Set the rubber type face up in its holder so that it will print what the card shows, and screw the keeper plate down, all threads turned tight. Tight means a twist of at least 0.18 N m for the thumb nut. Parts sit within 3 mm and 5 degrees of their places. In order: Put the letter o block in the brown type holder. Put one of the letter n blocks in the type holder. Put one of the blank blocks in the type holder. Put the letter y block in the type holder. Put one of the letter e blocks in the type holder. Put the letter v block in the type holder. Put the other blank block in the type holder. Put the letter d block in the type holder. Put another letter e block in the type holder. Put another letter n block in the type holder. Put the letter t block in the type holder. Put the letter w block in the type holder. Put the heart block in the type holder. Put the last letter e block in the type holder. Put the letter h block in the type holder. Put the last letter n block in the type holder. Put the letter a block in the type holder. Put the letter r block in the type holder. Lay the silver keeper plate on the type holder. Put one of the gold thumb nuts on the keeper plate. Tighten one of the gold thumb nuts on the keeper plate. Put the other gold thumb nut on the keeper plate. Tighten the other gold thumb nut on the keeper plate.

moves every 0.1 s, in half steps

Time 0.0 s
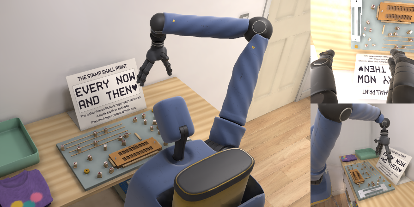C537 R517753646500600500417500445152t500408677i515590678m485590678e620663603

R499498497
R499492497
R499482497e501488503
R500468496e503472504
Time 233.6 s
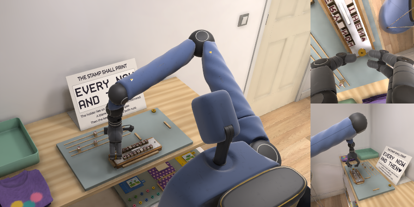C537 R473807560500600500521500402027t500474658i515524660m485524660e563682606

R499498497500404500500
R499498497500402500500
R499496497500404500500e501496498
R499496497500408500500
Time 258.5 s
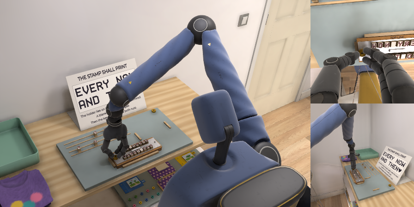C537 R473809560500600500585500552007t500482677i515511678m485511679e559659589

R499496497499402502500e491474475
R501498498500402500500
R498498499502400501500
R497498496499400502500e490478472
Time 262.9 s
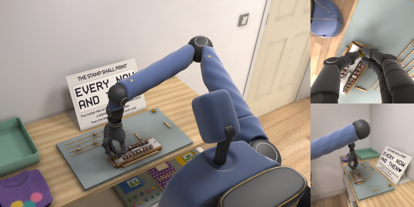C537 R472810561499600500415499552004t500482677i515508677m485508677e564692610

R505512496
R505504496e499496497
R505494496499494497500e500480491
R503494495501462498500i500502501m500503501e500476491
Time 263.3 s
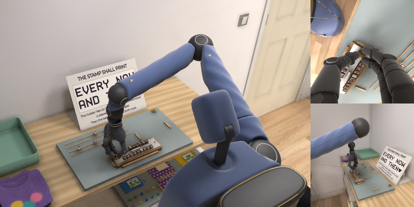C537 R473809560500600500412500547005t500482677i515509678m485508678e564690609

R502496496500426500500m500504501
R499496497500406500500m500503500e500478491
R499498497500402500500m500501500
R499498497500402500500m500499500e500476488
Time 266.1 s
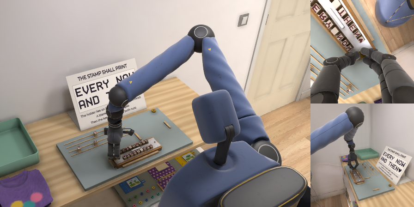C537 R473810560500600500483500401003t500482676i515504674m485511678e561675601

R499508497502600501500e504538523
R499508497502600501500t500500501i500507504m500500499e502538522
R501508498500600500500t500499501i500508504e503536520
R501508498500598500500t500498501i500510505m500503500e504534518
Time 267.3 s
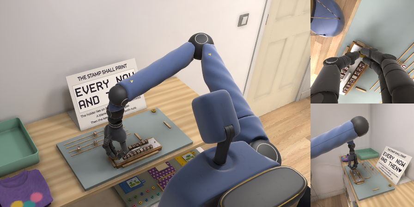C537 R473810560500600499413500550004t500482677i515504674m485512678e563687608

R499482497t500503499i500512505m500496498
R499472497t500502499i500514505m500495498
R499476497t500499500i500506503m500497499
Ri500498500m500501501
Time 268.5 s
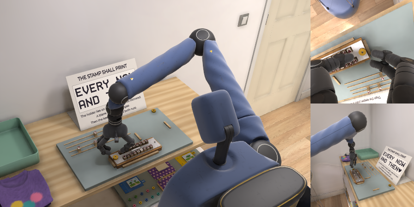C537 R473806560500600500402500481039t500468659i515530660m485529660e564681605

R499498497500402500500t500503499e498476487
R499498497499402502500t500506500i500495500m500495500
R499498497499402502500t500503500i500500499m500501500e499476486
R501498498500402500500t500505498i500498499m500498499
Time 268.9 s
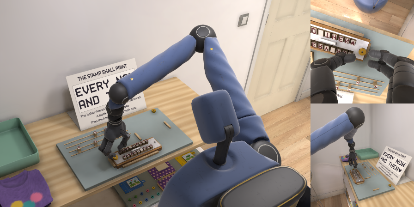C537 R473807560500600499439499420030t500472659i515525660m485526660e564675602

R499498497500402500500t500503500i500498500m500498500
R499498497500402500500t500500499i500499500m500499500e497476485
R499498497500402500500t500505498i500495498m500495498
R499496497502402501500t500501500i500499500m500499500e496474482
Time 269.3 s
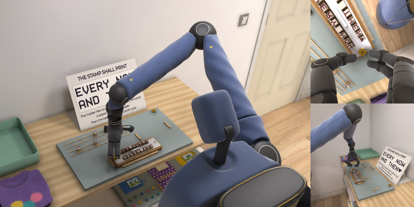C537 R473806560500600500508500400023t500476657i515522659m485522659e562669598

R499498497499402502500t500499501i500500501m500500501
R501498498500402500500t500500501i500500501m500500501e496476482
R501498498500406500500t500500501i500500501m500500501
R500498496500438500500e496482486
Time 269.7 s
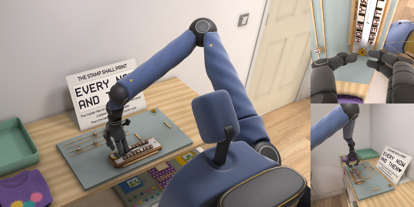C537 R473807560500600500569500428024t500476658i515522660m485522660e561664594

R499498497
hold
hold
R499498497
hold
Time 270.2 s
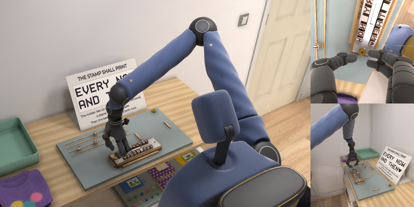C537 R473806560500600500572500431024t500476658i515522660m485523660e561663593

hold
hold
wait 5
R498522499
R497542501
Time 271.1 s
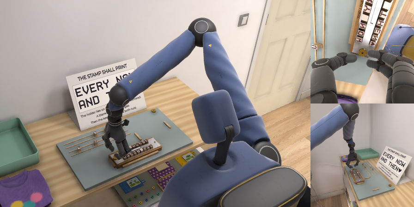C537 R473810560500600500572500431024t500476658i515522660m485523660e560664593

R497542501500498500500
R496528498
R500518496
R500512496
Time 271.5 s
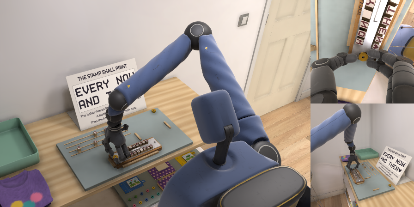C537 R472816561500600500573500431024t500476658i515522660m485523660e557669595

hold
hold
hold
Rt500505500i500495500m500495500
hold
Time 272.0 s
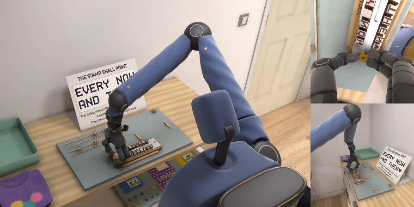C537 R472816561500600500573500431022t500477659i515521660m485522660e557669596

Ri500495500m500495500
Rt500503500i500495500m500495500
Rt500498500i500499500m500499500
Rt500503498i500496498m500496498
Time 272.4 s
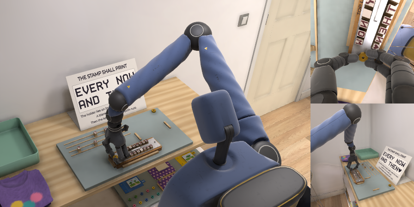C537 R472816561500600500573500431015t500480659i515518661m485517661e557669596

Rt500508494i500492495m500493495
Rt500512493i500489494m500490494
hold
Rt500512494i500488494m500489495
hold
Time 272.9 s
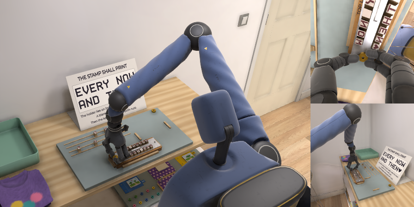C537 R472816561500600500573500431013t500481657i515517660m485516660e557669596

hold
R501498498500516500500e503504504
R501498498500532500500
R501498498500538500500
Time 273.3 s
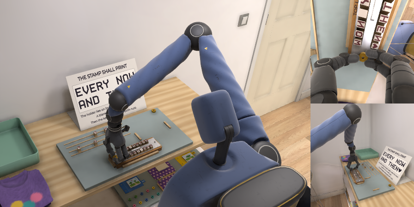C537 R472816561500600499564500424013t500481658i515517661m485516660e558670596

R501498498502538501500
R501498498502538501500
R501498498500534500500e501510507
R499498497500522500500
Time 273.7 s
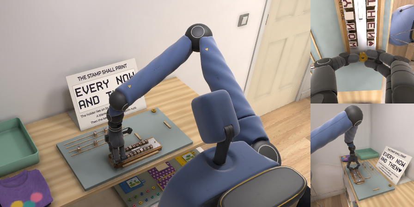C537 R473816561499600500542500409013t500481658i515517661m485517660e559672598

hold
hold
hold
hold
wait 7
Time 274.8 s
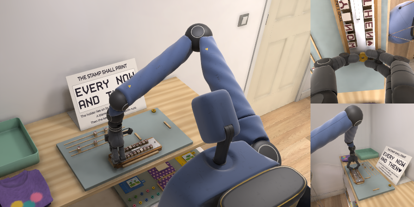C537 R473816561499600500539500408013t500481658i515517661m485517660e559672598

R499498497501516498500
R501498498501532498500
R501498498500540500500
R501498498500536500500
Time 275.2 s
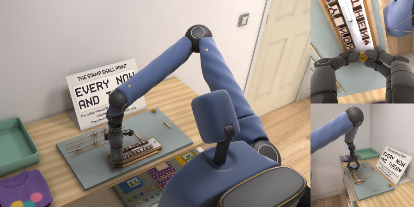C537 R473816561500600500518500402012t500481658i515516661m485517661e559674600

R499498497500522500500
hold
Rt500511495i500489493m500488493
R499498497500502500500
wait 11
Rt500505498i500494497m500494497
Rt500499500i500499500m500499500
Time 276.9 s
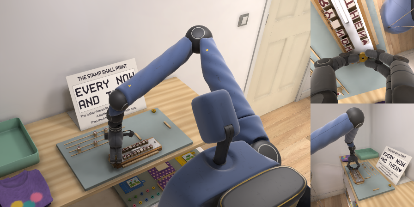C537 R473816561500600499512499401013t500481658i515516661m485517661e559675601

Rt500498500i500502500m500502500
Rt500497500i500503500m500503500
Rt500496500i500505500m500505500
Rt500496500i500505500
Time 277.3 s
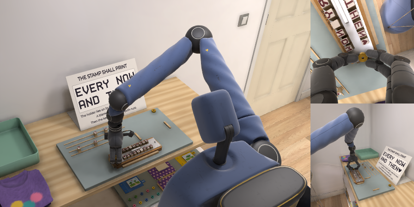C537 R473816561500600499511499401019t500478658i515519661m485520661e559675601

Rt500498501i500504500m500503500
hold
Ri500501499
Rm500500499
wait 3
R499496497
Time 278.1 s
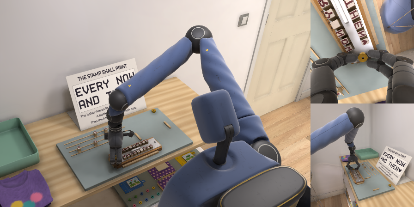C537 R473816561500600499511499401024t500476659i515523660m485522660e559675601

R499494497500480500500e498490492
R498496499502442501500
R497496496502414501500
R497498496500406500500e490476481
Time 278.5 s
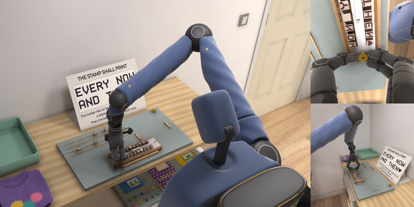C537 R473816561500600500538500407024t500476659i515523660m485522660e559672598

R499500497500426500500
R499500497500464500500
R499500497
hold
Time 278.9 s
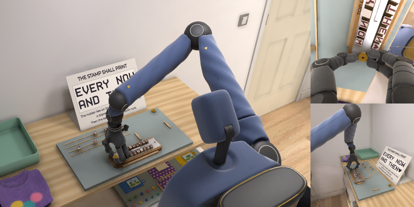C537 R472816561500600500573500431024t500476659i515523660m485522660e557669596

R499500497
hold
hold
Rt500505500i500495500m500495500
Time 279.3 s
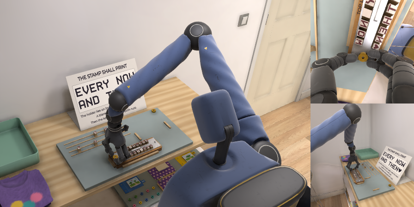C537 R472817561500600500572500431024t500476659i515522660m485522660e557669596

hold
Rt500505500m500495500
Rt500499500i500495500m500495500
Ri500501500m500495500
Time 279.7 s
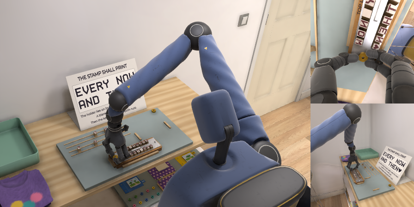C537 R472816561500600500572500431015t500480659i515518660m485517660e557669596

Rt500502498i500499499m500499499
Rt500508496i500495497m500496497
Rt500512494i500491496m500493495
Rt500508496i500493497m500493496
Rt500508496i500492497m500492496
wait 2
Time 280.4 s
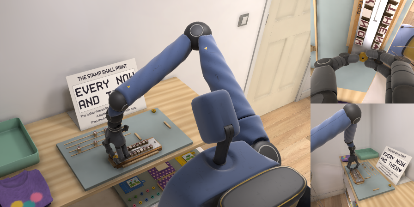C537 R472816561500600500572500431013t500481658i515518660m485517660e557669596

R501498498500514500500t500509495i500491496m500491495
R501498498500530500500
R501498498500538500500t500510495i500491496m500490495
R501498498500540500500t500511494i500490495m500489494e502512508
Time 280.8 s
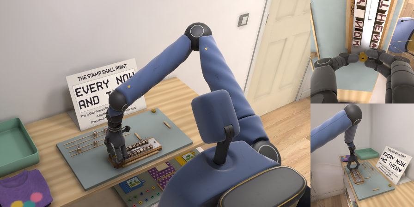C537 R472816561500600499559500420013t500481658i515517660m485517660e558671597

R499498497500538500500t500512494m500488494
R499498497502536501500
R499498497500524500500
hold
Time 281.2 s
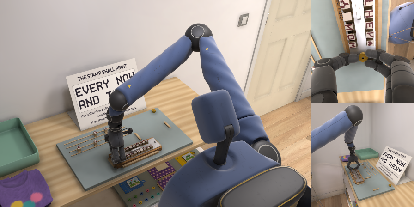C537 R473816561500600500539500408013t500481658i515517660m485517660e559672598

hold
hold
hold
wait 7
R499498497502518501500
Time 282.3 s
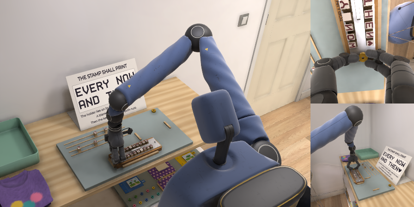C537 R473816561500600499538499408013t500481658i515517660m485517661e558673598

R501498498502534501500
R501498498500540500500t500511494m500487492
R499498497500538500500
R499498497500526500500e499506502
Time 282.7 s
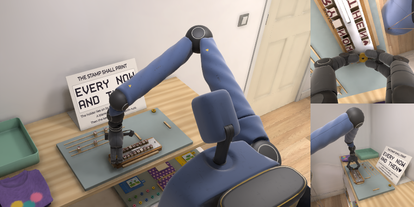C537 R473816561500600500514500401013t500481658i515515660m485519661e559675600

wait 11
Rt500511495m500484491
hold
hold
Rt500506498i500496498m500492496
Rt500500499i500501500m500499500
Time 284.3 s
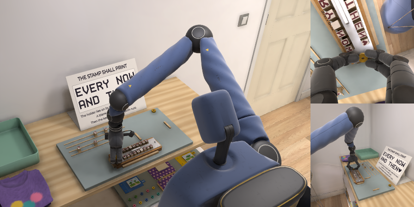C537 R473816561500600500512500401013t500481658i515515660m485519661e559674600

Rt500498500i500502500m500501500
Rt500497500i500503500m500503500
Rt500496500i500504500m500504500
Rt500494501i500508500m500505500
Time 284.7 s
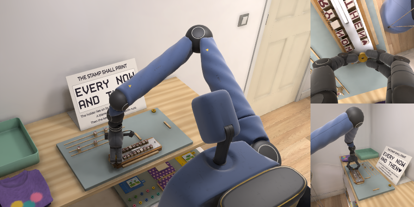C537 R473816561500600500511500401019t500478658i515517660m485521661e559675600

Ri500509500
Rt500499500i500505500m500502499
Rm500500499
Rt500501500
Ri500499500
hold
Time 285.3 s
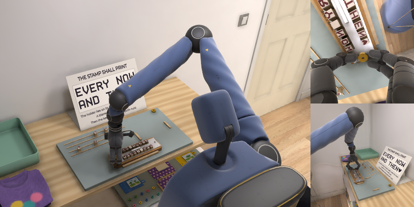C537 R473816561500600500511500401027t500474658i515525660m485524660e559675600

R499494497
R499484497
R499472497
R499464497
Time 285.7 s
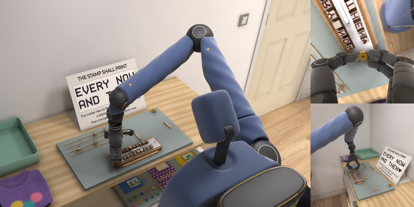C537 R473814561499600500511500401027t500474659i515524660m485524660e560673600

R504470509
R513484530
R526494556
R537498578e555502524
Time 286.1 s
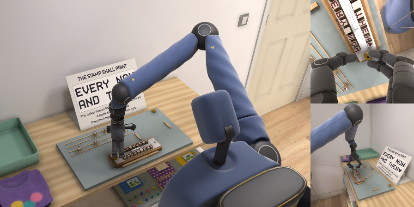C537 R476810568500600500511500401027t500475659i515524660m485524660e567671601

R541498591500502500500e561502522
R542498594e561504522
R542498594
R543498592
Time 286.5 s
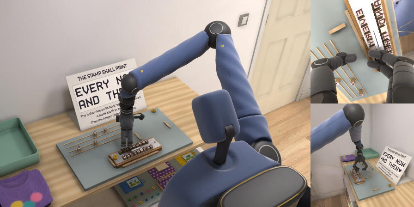C537 R485810588499600499510499401027t500475659i515524660m485524660e581671606

R543500592503502499500
R544498595
R542498594501502498500e554534527
R543498592e555538528
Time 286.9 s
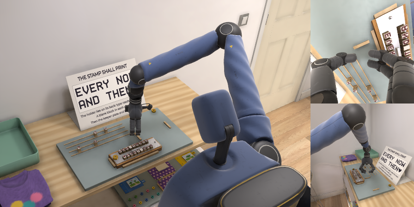C537 R493810606499600499509500400027t500475659i515524660m485524660e594675611

R543500592e555544528
R543496592503502499500e554544527
R543498592
R543498592503502499500
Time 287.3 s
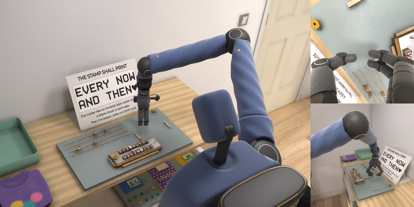C537 R504810629500600499508499400027t500475659i515524660m485524660e605683616

R541498591
R543498592
R542496594e526534514
R544496595502502501500e525538516
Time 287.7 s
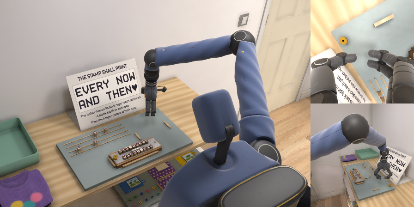C537 R512810646500600499508499400027t500475659i515524660m485524660e612687617

R538508580
R525520555503502499500
R512526527
R502520508
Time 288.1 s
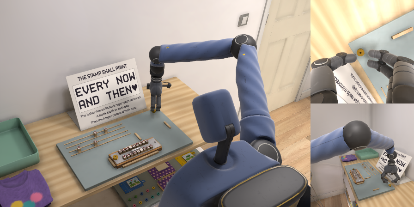C537 R519814662500600499507499400027t500475659i515524660m485524660e614692619

R500510500
hold
hold
hold
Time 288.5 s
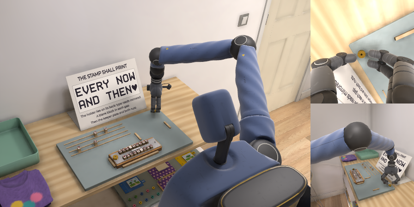C537 R519816663500600500507500400027t500475659i515524660m485524660e614693620

hold
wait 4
R496508503
R494520506
R495526504
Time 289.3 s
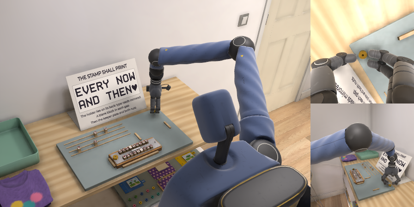C537 R519819664500600500507500400027t500475659i515524660m485524660e613694620

R498522499
R499512497
R500506496
hold
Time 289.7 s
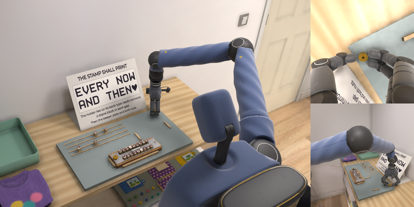C537 R519822664500600500507500400027t500475659i515524660m485524660e612696621

R499500497
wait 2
Rt500504500i500496500m500496500
Rt500505500i500495500m500495500
Ri500495500m500495500
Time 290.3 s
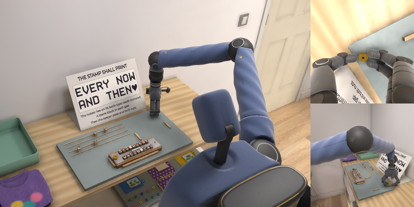C537 R518822664500600500507500400021t500478659i515521660m485521660e612697621

Rt500503500i500495500m500495500
Rt500503500i500495500m500495500
Rt500503500i500499500m500495500
Rt500499500m500499500
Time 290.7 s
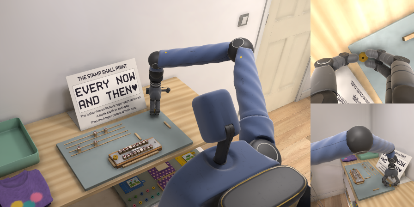C537 R518822664500600500507500400014t500480659i515517660m485517660e612697621

Rt500501498i500498499m500499499
Rt500503497i500496498m500497498
hold
Rt500504499i500496499
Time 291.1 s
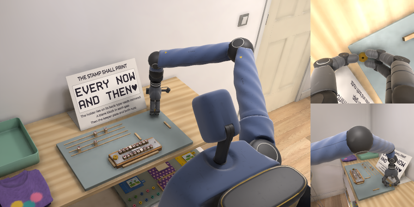C537 R518822664500600500507500400014t500480658i515517660m485516660e612697621

Rm500497499
hold
Ri500496498m500496498
hold
